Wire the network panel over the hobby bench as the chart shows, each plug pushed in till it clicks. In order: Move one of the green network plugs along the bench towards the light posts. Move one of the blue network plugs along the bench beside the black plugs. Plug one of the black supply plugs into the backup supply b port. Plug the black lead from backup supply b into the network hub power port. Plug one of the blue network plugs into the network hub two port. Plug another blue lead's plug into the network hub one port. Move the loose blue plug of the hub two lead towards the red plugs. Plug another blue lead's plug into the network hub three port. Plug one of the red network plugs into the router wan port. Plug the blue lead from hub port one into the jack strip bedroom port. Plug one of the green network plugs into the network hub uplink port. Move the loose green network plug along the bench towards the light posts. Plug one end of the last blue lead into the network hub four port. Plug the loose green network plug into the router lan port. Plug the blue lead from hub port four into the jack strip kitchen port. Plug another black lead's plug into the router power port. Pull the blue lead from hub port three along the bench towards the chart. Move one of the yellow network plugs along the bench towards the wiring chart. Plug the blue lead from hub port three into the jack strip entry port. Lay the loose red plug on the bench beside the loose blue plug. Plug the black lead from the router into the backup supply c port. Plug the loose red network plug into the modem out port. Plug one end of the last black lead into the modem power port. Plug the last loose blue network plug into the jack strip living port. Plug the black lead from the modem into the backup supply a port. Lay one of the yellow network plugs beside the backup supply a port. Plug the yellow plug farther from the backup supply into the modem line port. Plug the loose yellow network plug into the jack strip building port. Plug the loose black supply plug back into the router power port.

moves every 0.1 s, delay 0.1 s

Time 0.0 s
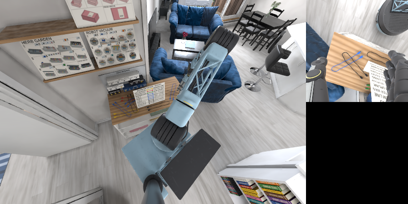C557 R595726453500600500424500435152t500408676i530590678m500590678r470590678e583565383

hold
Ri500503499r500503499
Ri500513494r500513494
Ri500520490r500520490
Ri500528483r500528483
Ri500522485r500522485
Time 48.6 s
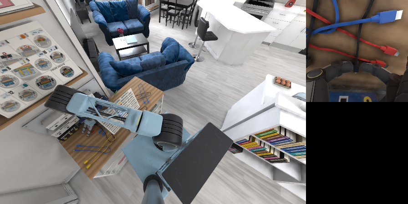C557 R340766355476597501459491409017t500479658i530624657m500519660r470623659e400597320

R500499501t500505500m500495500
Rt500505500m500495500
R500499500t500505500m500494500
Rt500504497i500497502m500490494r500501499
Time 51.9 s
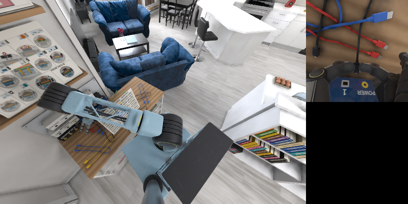C557 R340757356476597501459491409008t500483658i530615664m500514659r470621660e401589316

Ri500508493
Ri500505495r500501500
hold
hold
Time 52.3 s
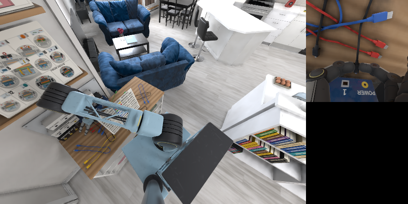C557 R340757356476597501459491409008t500483658i530625656m500514659r470627655e401589316

R500495497500501500500
R498489493500502500500
R493486482499503500500
R488486469498505499500e498492469
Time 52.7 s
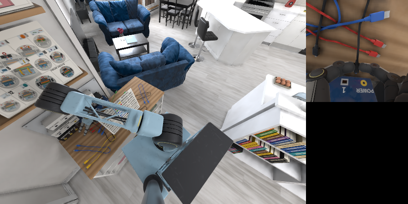C557 R339754353476597502457491410008t500483658i530626655m500514659r470625656e401587312

R482488455498507499500e496496453
R478490447500508499500e495502439
R476495441501507500500e496508433
R475499442503506501500e499513432
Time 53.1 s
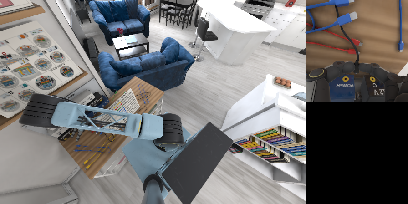C557 R331749334477597502448490415008t500483658i530626655m500514659r470625656e399587289

R474504448504505502500
R473509456505504504500
R472511477506502505500
R474510499506500505500
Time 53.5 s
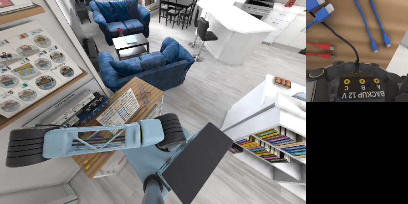C557 R319751313474596510443492418008t500483658i530626655m500514659r470625656e400597266

R480506510
R487502510
R494500505501500501500
hold
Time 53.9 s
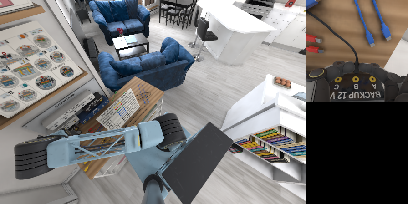C557 R311753316470595514443494418008t500483658i530626655m500514659r470625656e399603264

hold
hold
hold
hold
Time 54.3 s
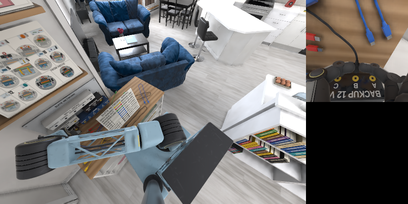C557 R311753316470594515443495418008t500483658i530626655m500514659r470625656e399603264

hold
R499499502
R497500503
R496500503
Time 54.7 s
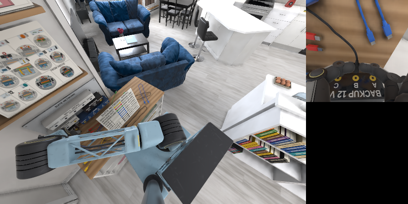C557 R311753317470594515443495418008t500483658i530626655m500514659r470625656e399603265

R495500503
R495499503
R495500503499500500500
R495500503
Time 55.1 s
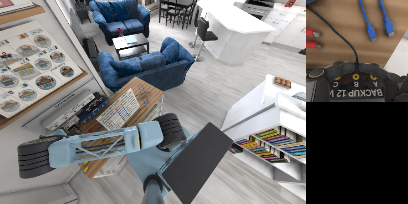C557 R309754318470594514443494418008t500483658i530626655m500514659r470625656e398605266

R495500504
R496499503
R496500503
R496500504
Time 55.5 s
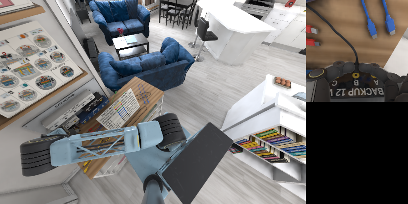C557 R306754319470594514443494418008t500483658i530626655m500514659r470625656e398607267

R496500504500500501500
R496499503
R496499502
R497500502
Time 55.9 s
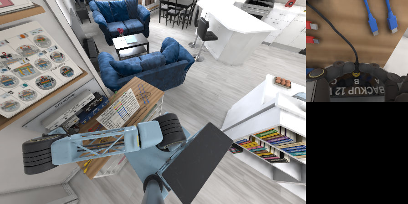C557 R305754320469594514443494418008t500483658i530626655m500514659r470625656e397608267

R497500502
R498499503
R498499502
hold
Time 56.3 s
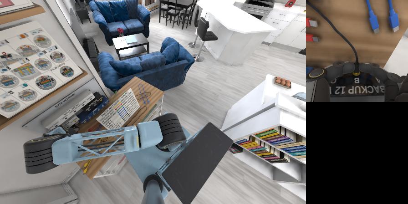C557 R304754321470594514443494418008t500483658i530626655m500514659r470625656e397609268

hold
hold
hold
R500498500501498500500e499495506
R499496501501496501500e499492508
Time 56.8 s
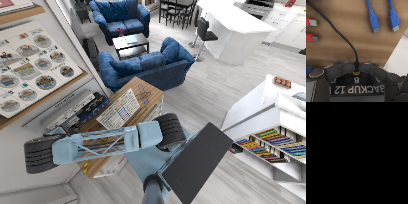C557 R304754321469594514443494418008t500483658i530626655m500514659r470625656e397609268

R498497502
R497499502
R496499502500499500500
R495499503
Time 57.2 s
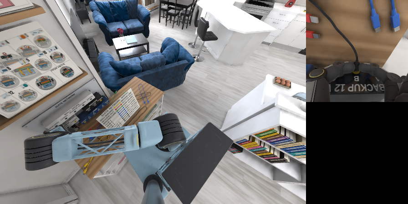C557 R303753322468594513447494416008t500483658i530626655m500514659r470625656e397608271

R494499503
R494499503
hold
hold
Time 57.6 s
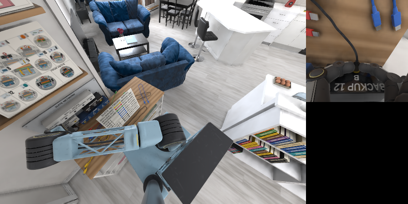C557 R302753323468594513447494415008t500483658i530626655m500514659r470625656e396609271

hold
hold
hold
R499499501t500510494i500500501m500484491r500501499
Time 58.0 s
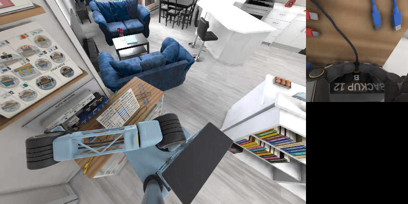C557 R302753323468594513447494415008t500483658i530626655m500514659r470625656e396609271

R501498500t500502499i500500501m500497499r500501500
R502494499t500499500i500499500m500500501r500499500
R505489498i500501498m500500499r500500501
R515482498499498499500t500499499i500502497m500501499r500499501
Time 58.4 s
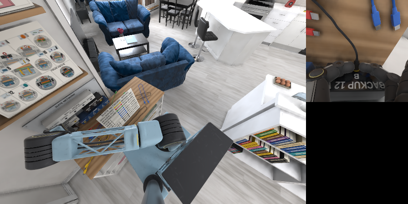C557 R303751322468594513447494415009t500482658i530624658m500514660r470624657e397606270

R526480501498495498500t500497500i500503497m500504500r500501500
R535482517i500504496r500500501e505456531
R542489534498498498500i500505496r500500501e505460547
R542495547498498498500i500504496
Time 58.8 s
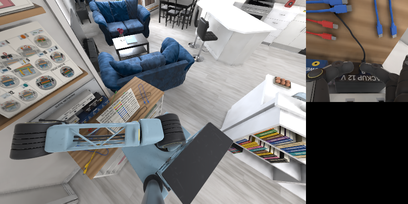C557 R317744329469595510451493413015t500480658i530624658m500518660r470625657e399588283

R540499552i500501499m500501500
R538501553498499499500i500499501e507485556
R537503552r500501499
R537506550499501499500
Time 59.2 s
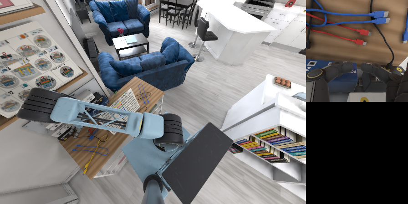C557 R333744351470595507453492412016t500479658i530625656m500518660r470624658e403580308

R537508550499503499500e509498544
R536509546499506500500e509500539
R534511540500510500500e511501540
R529511533500511500500
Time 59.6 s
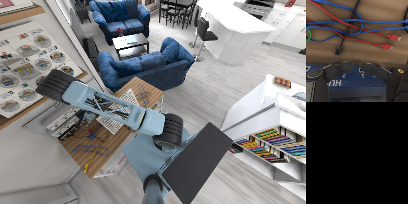C557 R349748371471595509445491417016t500479658i530625657m500518660r470623658e408579328

R523511525499510500500
R514510515500507500500
R507510507e497508501
R502506502e494507493
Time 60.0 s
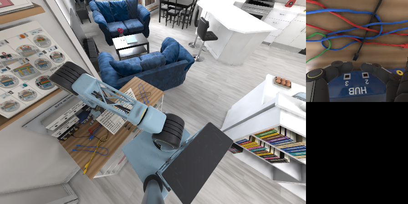C557 R355753378472595512437491423016t500479658i530625657m500518660r470623658e409581336

hold
hold
R501500501
hold
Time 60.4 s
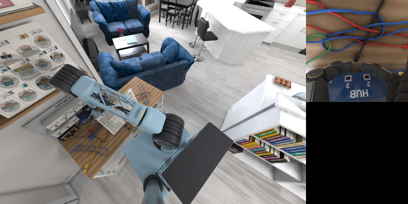C557 R355753378472595512437491423016t500479658i530625657m500518660r470623658e409582335

Rt500499500m500501500
R498503501500499500500t500496500m500505500
R495507501500496500500t500495500m500505500
R492513502499494499500
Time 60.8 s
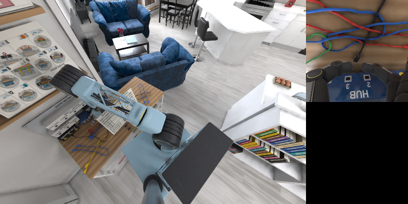C557 R354755379471595511439491421022t500476658i530625657m500522660r470623658e408584336

R491517503499493499500
R492519503500494500500
R494518503501496501500
R497514502500498500500
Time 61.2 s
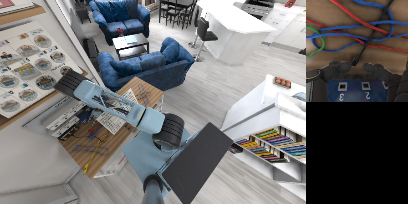C557 R352763380471595509446492416026t500474658i530625657m500523660r470623658e407593338

R498508501e498509500
R499504499e499505501
Re500502502
Re500500501
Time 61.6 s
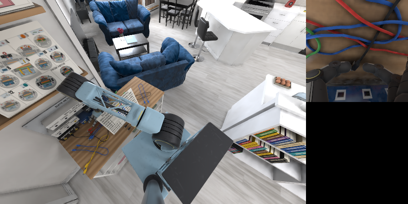C557 R351765380472596508447491416026t500474658i530625657m500523660r470623658e406595337

Re500500500
hold
hold
R499501501
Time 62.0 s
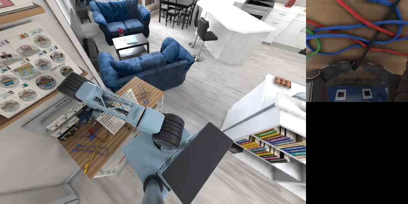C557 R351765380472596508447491416026t500474658i530625657m500523660r470623658e406595337

R498502502
hold
hold
hold
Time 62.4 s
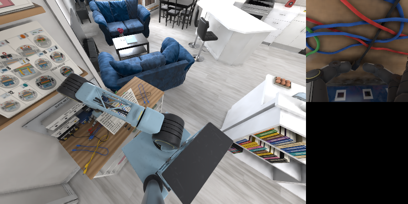C557 R350766380472596508447491416026t500474658i530625657m500523660r470623658e405596337

R500500500
Rt500504500m500498500
R500501500t500507500m500495500
R500501500
Rm500495500
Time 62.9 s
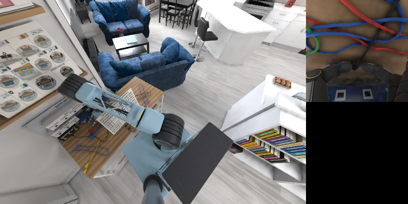C557 R350766380472596508447491416019t500478658i530625657m500521660r470623658e405596337

R500499500m500495500
Rt500500499i500499501m500496498r500501499
R500500500t500506496i500496504m500487493r500498501
Rt500512492i500493506m500479487r500495505
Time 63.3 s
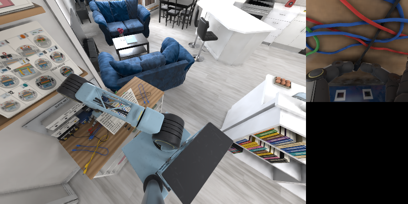C557 R350766380472596508447491416014t500480658i530625657m500517660r470623658e405596337

Rt500514491i500491507m500478486r500492506
Rt500516492i500490508m500477486r500493506
R501500501t500516492i500492506r500492506
R501500501i500493505m500477486r500492505
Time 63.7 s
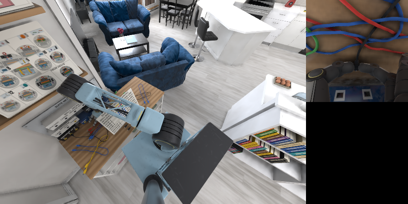C557 R350766380471595508447491416008t500482657i530615665m500514658r470613666e405596337

R501499501t500516491m500476485r500493505
Rm500475485r500495503
Rt500517490i500493504r500495503
Ri500493504r500499501
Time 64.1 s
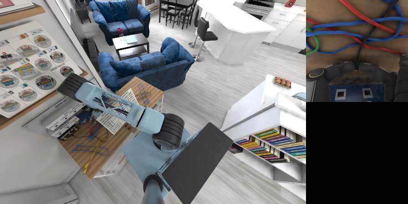C557 R350765380471596508446491416008t500483658i530613667m500514659r470605672e405596337

Ri500492505m500474484r500498501
hold
R500500501i500492505r500501499
R500498501t500518489m500474483r500499500
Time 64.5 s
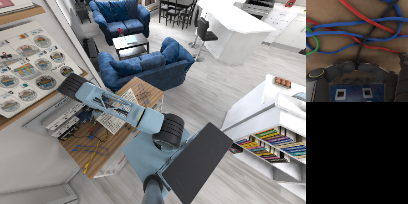C557 R350765380471596507446490416008t500483658i530612667m500514660r470603673e405596337

R500494500
R500489500i500492505r500497502
R500484500i500492505r500496502
R500481500i500493504
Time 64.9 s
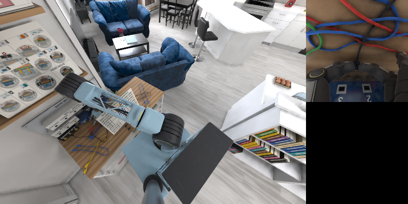C557 R350761380471595508447491416008t500483658i530603673m500514660r470601674e406592335

R500484500r500499500
R500491500r500499500
Rr500498501
R500500500
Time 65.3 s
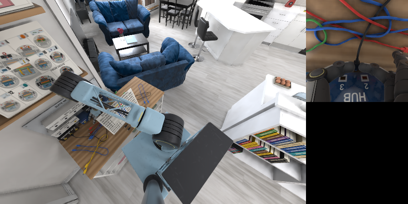C557 R350757380472595508447491416008t500483658i530599675m500514660r470598675e406589333

Ri500499500r500497501
Ri500513492r500514492
Ri500516491r500516491
Ri500515490r500515491
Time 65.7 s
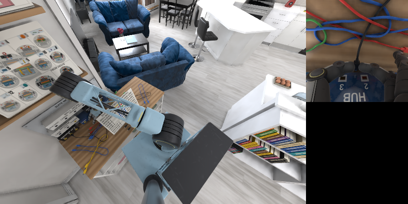C557 R350757380472596508447491416008t500483658i530608669m500514660r470607670e406589332

Ri500514489r500515489
Ri500512491r500514489
Ri500511491r500512490
hold
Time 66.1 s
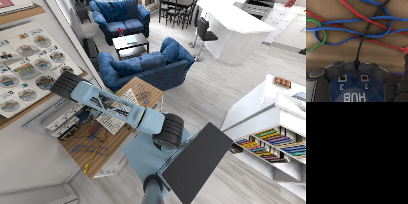C557 R350757380472596508447491416008t500483658i530623658m500514660r470623658e406589332

hold
hold
hold
R500495497500500501500
R499489493
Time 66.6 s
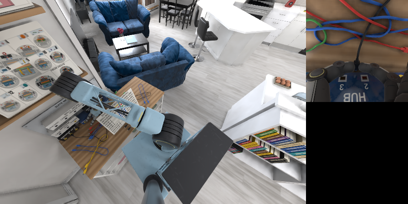C557 R350756380471595508447491416008t500483658i530626656m500514660r470626656e406588333

R494481485500497500500
R487476474500495499500
R478477461501494500500
R471481451503495502500
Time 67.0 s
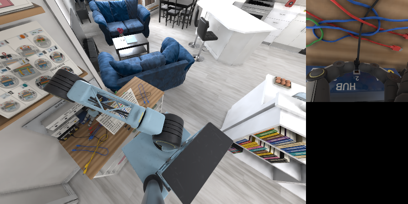C557 R346748372471595507451491413008t500483658i530626656m500514660r470626656e405581323

R466490446505497503500
R464498448506499504500e495500474
R474505463504502504500e498503497
R489510482502505502500e503506523
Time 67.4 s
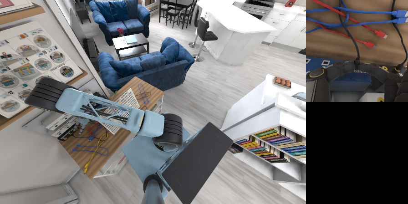C557 R331745350466593513454495411008t500483658i530626656m500514660r470626655e404580312

R495510492501505501500e507507545
R493509494501505502500e507510543
R497510499500505502500e507511537
R505512508499503502500
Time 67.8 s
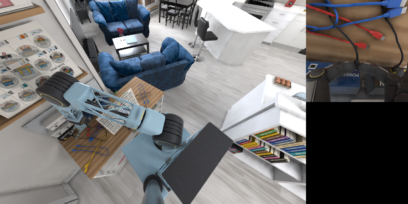C557 R328750345465592518447496415008t500483658i530626656m500514660r470626655e406584327

R505508515498502501500
R500505513
R495502505
hold
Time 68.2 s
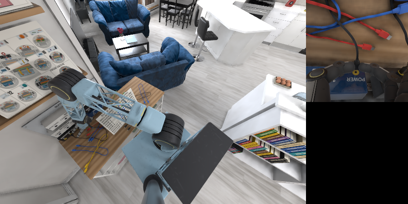C557 R329753350464592517445494417008t500483658i530626656m500514660r470626655e406586332

hold
hold
hold
hold
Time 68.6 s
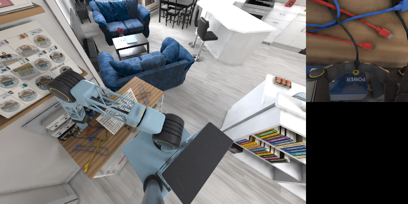C557 R329753351464592517445494417008t500483658i530626656m500514660r470626655e406586331

R498500502e499501499
R496499503500501500500e498502497
R495500503e498502496
R496500502e500502502
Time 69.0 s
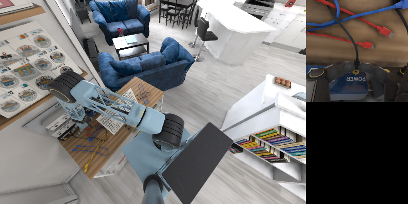C557 R327753352465592517444494417008t500483658i530626656m500514660r470626655e405587330

R496499502e502502508
R497499503
R497500503
R497500502
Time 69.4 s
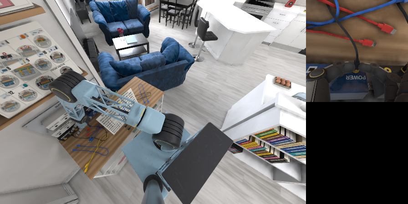C557 R326753352465592517445494417008t500483658i530626656m500514660r470626655e406588333

R497499502
Rr500499501
R500500500500500500500r500498502
hold
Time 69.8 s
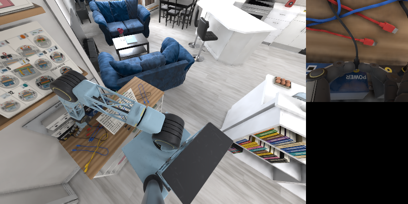C557 R325753353464592517446494416007t500483658i530626656m500513660r470627655e406588333

Rr500497503
hold
hold
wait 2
R499499500499500498500
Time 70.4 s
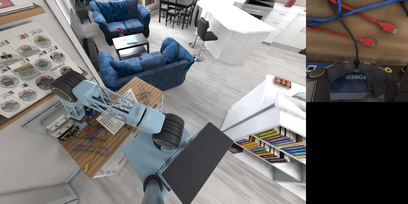C557 R325753353464592517446494416007t500483658i530626656m500513660r470626655e406588333

R499497500498498497500
R499497500497497496500e513506535
R498496500498497497500r500501499
R496497501499497499500r500503496
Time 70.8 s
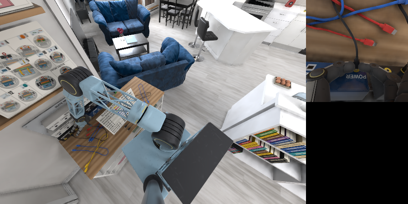C557 R325752353468594513449495414007t500483659i530626656m500513660r470625657e410590345

R495498501r500502498
R494498502
R493498502
R492498502r500499501
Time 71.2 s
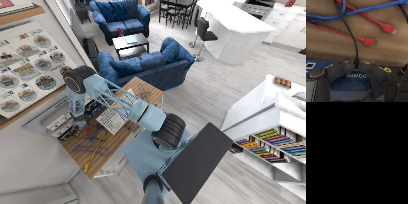C557 R324752354468594512450494413007t500483659i530626656m500513660r470627655e411592348

R494499502
Rr500498502
hold
Rr500497503
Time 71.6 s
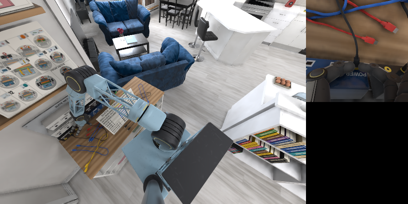C557 R324752355468594512452495413007t500483659i530626656m500513660r470627655e411592349

hold
Rt500515491m500479487r500498502
R498500500t500506497m500491496r500500499
R501500499500501499500t500499500m500500501
R502500499m500501500r500500499
Rt500499500r500499501
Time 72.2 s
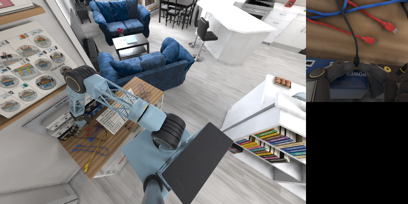C557 R324752354468594512452495412007t500482659i530626656m500513661r470625657e412591349

R502500500t500498500m500502500r500503498
Rt500497500m500503500
R502502498500502501500t500494500m500507500r500501499
R504503496t500496499i500499501r500501499
